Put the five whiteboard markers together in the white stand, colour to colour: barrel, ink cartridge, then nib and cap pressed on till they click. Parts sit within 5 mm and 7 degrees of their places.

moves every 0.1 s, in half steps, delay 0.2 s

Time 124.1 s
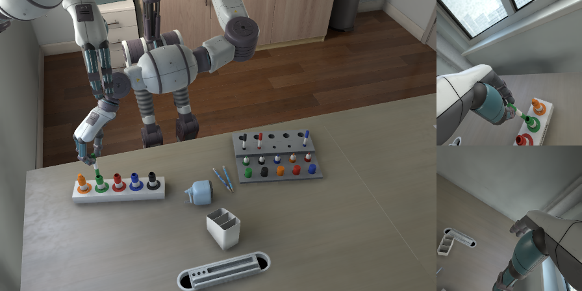C544 R437639456501600500526500403119t521486652i530630654m506630655e338640522 L405741486496600494555507583009t520455653i530428654m506423655e523680564

L499518503
L500518500
L500516500
L500510500
hold
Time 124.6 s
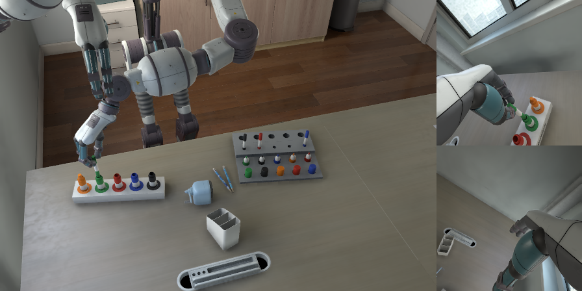C544 R437639456501600500526500403119t521486652i530630654m506630655e338640522 L405745487496600494555507583009t520455653i530428654m506423655e523682565

hold
hold
L498520501e493524507
L498542501e488552518
L498562501e485560521
L499564498
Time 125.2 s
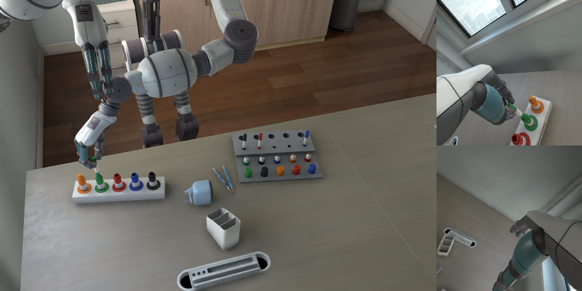C544 R437638456501600500526500403119t521486652i530630654m506630655e338640522 L405748487496600495555507583009t520455653i530428654m506423655e522687567

L499562498
L500554500
L500536500
L500520500
L498510501
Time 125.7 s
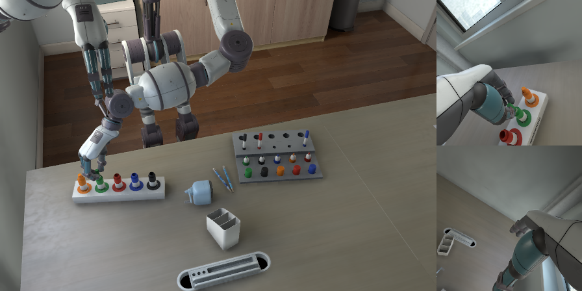C544 R437639456501600500526500403119t521486652i530630654m506630655e338640522 L405763487496600495555507583009t520455653i530428654m506423655e519696570

hold
hold
hold
Lt501500500i500500501
L500498500t500501500i500501500
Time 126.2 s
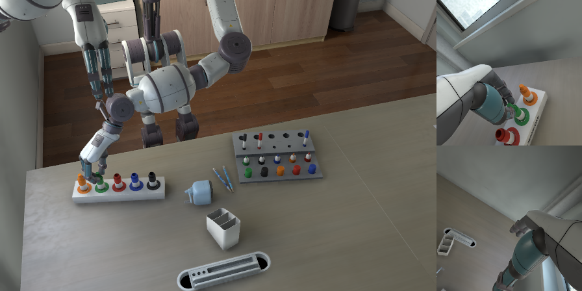C544 R437639456501600500526500403119t521486652i530630654m506630655e338640522 L404765487496600494555507583009t520455653i530428654m506423655e519697571

Li500500499m500499500
Li500500499
Lt500501500i500498500m500498500
Lm500498500
Lt500505500i499495500m500495500
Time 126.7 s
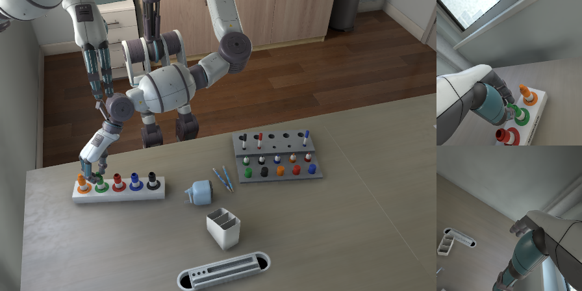C544 R437639456501600500526500403119t521486652i530630654m506630655e338640522 L404764487496600494555507583013t520457653i530427654m506422655e519697570

Lt501506500i501494500m501496500
Li503495500m502498500
Lt501503500m502501500
Li502499500m502502500
Li501500500m501502500
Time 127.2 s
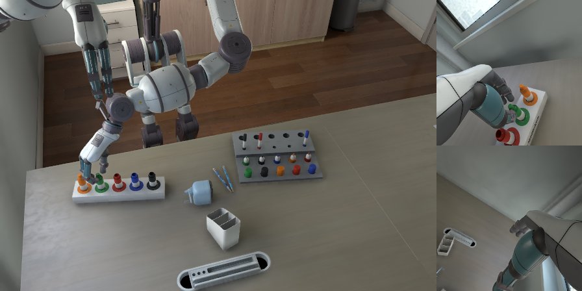C544 R437639456501600500526500403119t521486652i530630654m506630655e338640522 L404764487496600494555507583024t521463653i532420654m508418655e519697570

Li501500500
L500486500
L502462499
L523448506e532470494
L559452521e568470506
